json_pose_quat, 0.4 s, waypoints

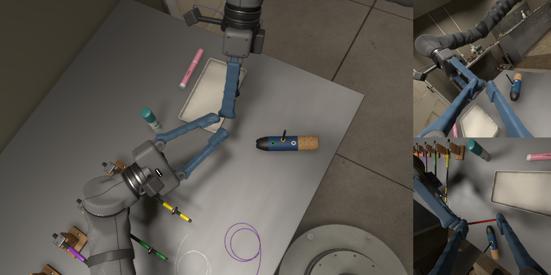R 596 -35 984, -22 49 -84, 54 -66 -52, 67. L 564 33 1008, -16 -99 -5, -69 15 -71, 20. Camera 352 144 1579, 34 -14 -93, -69 -71 -15
{"right": {"position": [0.596, -0.035, 0.984], "rotation": [0.279, -0.910, -0.305, 0.026], "gripper": 0.067}, "left": {"position": [0.564, 0.033, 1.008], "rotation": [0.314, 0.220, -0.690, 0.614], "gripper": 0.020}}

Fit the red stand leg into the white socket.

{"right": {"position": [0.566, -0.028, 1.010], "rotation": [0.358, -0.879, -0.313, 0.032], "gripper": 0.058}, "left": {"position": [0.564, 0.027, 1.008], "rotation": [0.323, 0.219, -0.689, 0.610]}}
